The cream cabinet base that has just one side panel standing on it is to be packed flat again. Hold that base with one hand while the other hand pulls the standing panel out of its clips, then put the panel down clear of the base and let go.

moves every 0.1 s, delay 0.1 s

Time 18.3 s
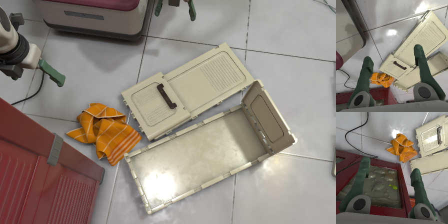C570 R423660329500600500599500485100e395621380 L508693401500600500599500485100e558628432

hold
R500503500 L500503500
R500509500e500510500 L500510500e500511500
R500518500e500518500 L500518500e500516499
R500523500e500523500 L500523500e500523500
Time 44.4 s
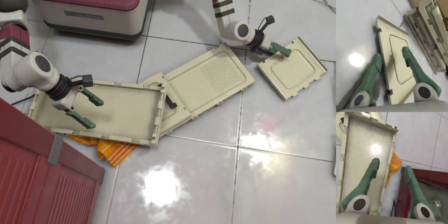C570 R450698318549584477481484403060e396657384 L611741398587548489536422449050e537687451

L486474522500499500509
L493463516
L499456511500500500497
L497452505
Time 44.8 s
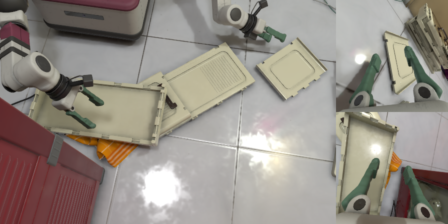C570 R450698318549584477481484403060e396657384 L604730408587548490537422450060e541677465

L490452501501499500495
L481456494500498501500
L473462488498498503500
R501500500 L465474482497498506500
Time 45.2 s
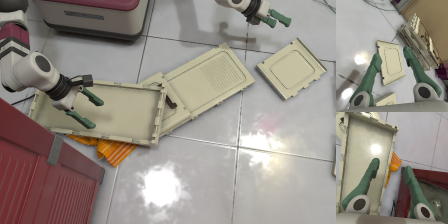C570 R450698318549584477481484403060e396657384 L600710408587548490538422451055e552654466

L460485476495498509497
L458495472494498511500
L457500470494498514500
L457504470493499516500
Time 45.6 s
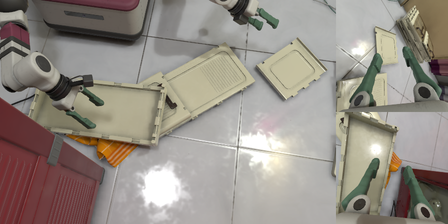C570 R450698318549584477481484403060e396657384 L583702398581558488548423458052e557645457

R499500500 L458505470492500516496
L457508470492501518500
L456507471493501518500
R500499500 L456506471493501518500
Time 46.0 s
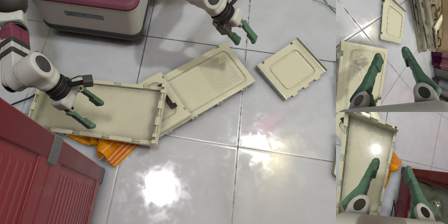C570 R450698318549584477481484403060e396657384 L564704384564574480567434466048e555658450

L456507471492501519500
L456506472492501519500
L455505472493501519497
L454505473493501519500
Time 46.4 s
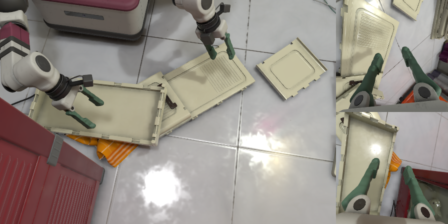C570 R450698318549584477481484403060e396657384 L545707371541586470583451472048e549672442

L454504474493501519500
L454504475493501519500
L454504476493501519500
L454504476494501518500
